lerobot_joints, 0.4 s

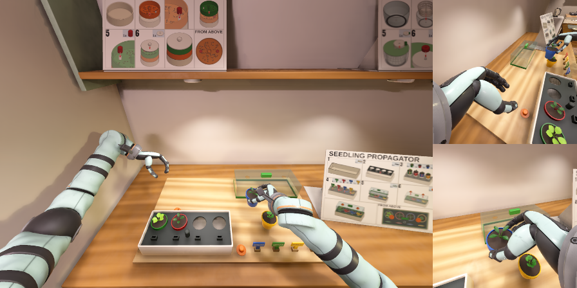R joints 27 35 -27 128 40 -99 132, 494 -141 158, 43 56 -71, 79 -61 0, 35, tips 13 6 104, 13 71 105, 5 37 53. L joints 59 37 -10 54 127 -119 30, 566 226 200, -48 -45 -76, -76 64 11, 32, tips 12 -17 104, 18 -61 105, 4 -62 105. Torso joints 302. Base. Camera 123 1 596, 86 0 -51, 0 -100 0
{"right_j1.pos": 27.4, "right_j2.pos": 35.5, "right_j3.pos": -26.7, "right_j4.pos": 127.8, "right_j5.pos": 40.3, "right_j6.pos": -99.1, "right_j7.pos": 132.2, "right_grip.pos": 43, "right_thumb_x.pos": 12.6, "right_thumb_y.pos": 6.3, "right_thumb_z.pos": 104.4, "right_index_x.pos": 12.5, "right_index_y.pos": 70.8, "right_index_z.pos": 105.4, "right_middle_x.pos": 5.2, "right_middle_y.pos": 37.1, "right_middle_z.pos": 53.2, "left_j1.pos": 59.3, "left_j2.pos": 37.5, "left_j3.pos": -9.8, "left_j4.pos": 54.4, "left_j5.pos": 126.8, "left_j6.pos": -118.8, "left_j7.pos": 30.1, "left_grip.pos": 40, "left_thumb_x.pos": 12.4, "left_thumb_y.pos": -16.7, "left_thumb_z.pos": 103.9, "left_index_x.pos": 17.7, "left_index_y.pos": -61.4, "left_index_z.pos": 105.3, "left_middle_x.pos": 3.6, "left_middle_y.pos": -61.6, "left_middle_z.pos": 104.9, "t1.pos": 302.3, "forward.pos": 0.0, "left.pos": 0.0, "turn_left.pos": 0.0}

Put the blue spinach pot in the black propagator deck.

{"right_j1.pos": 32.1, "right_j2.pos": 20.3, "right_j3.pos": -37.6, "right_j4.pos": 126.4, "right_j5.pos": 33.2, "right_j6.pos": -112.7, "right_j7.pos": 140.4, "right_grip.pos": 25, "right_thumb_x.pos": 13.3, "right_thumb_y.pos": 20.5, "right_thumb_z.pos": 103.5, "right_index_x.pos": 13.7, "right_index_y.pos": 56.1, "right_index_z.pos": 104.3, "right_middle_x.pos": 5.2, "right_middle_y.pos": 37.1, "right_middle_z.pos": 53.9, "left_j1.pos": 59.3, "left_j2.pos": 37.5, "left_j3.pos": -9.8, "left_j4.pos": 54.4, "left_j5.pos": 126.8, "left_j6.pos": -118.8, "left_j7.pos": 30.1, "left_grip.pos": 40, "left_thumb_x.pos": 12.3, "left_thumb_y.pos": -16.5, "left_thumb_z.pos": 104.0, "left_index_x.pos": 17.7, "left_index_y.pos": -60.9, "left_index_z.pos": 105.2, "left_middle_x.pos": 3.6, "left_middle_y.pos": -62.1, "left_middle_z.pos": 105.0, "t1.pos": 302.4, "forward.pos": 0.0, "left.pos": 0.0, "turn_left.pos": 0.0}
